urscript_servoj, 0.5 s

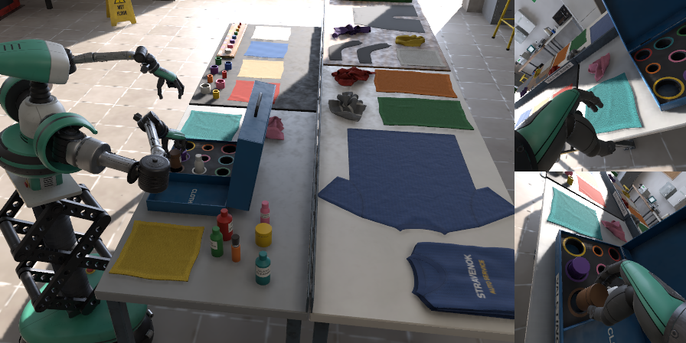R joints 80 59 -81 131 45 -74 65, 458 -127 916, 2 -1 -100, 99 17 2, 38, tips 16 18 124, 24 71 125, 6 71 125, -10 43 56, -22 42 51. L joints 100 50 -88 87 -93 56 -173, 621 181 994, 1 -1 -100, -85 52 -1, 66, tips 15 -6 125, 23 -88 126, 6 -87 126, -10 -40 66, -22 -39 59. Torso joints 237. Base. Camera -284 -1634 2002, 50 64 -58, 79 -61 0
servoj([1.4007, 1.0316, -1.4120, 2.2786, 0.7836, -1.2941, 1.1376]) # right
rq_move(153) # right
set_thumb([0.016, 0.018, 0.124]) # right
set_index([0.024, 0.071, 0.125]) # right
set_middle([0.006, 0.071, 0.125]) # right
set_ring([-0.010, 0.043, 0.056]) # right
set_little([-0.022, 0.042, 0.051]) # right
servoj([1.7525, 0.8655, -1.5440, 1.5169, -1.6189, 0.9852, -3.0131]) # left
rq_move(78) # left
set_thumb([0.015, -0.006, 0.125]) # left
set_index([0.023, -0.088, 0.126]) # left
set_middle([0.006, -0.087, 0.126]) # left
set_ring([-0.010, -0.040, 0.066]) # left
set_little([-0.022, -0.039, 0.059]) # left
set_torso([0.237])
set_base([0.000, 0.000, 0.0000])

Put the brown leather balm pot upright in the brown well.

servoj([1.3666, 1.0124, -1.4363, 2.2497, 0.7383, -1.2790, 1.1400]) # right
rq_move(192) # right
set_thumb([0.016, 0.035, 0.121]) # right
set_index([0.023, 0.063, 0.124]) # right
set_middle([0.005, 0.062, 0.122]) # right
set_ring([-0.010, 0.043, 0.055]) # right
set_little([-0.021, -0.039, 0.059]) # left
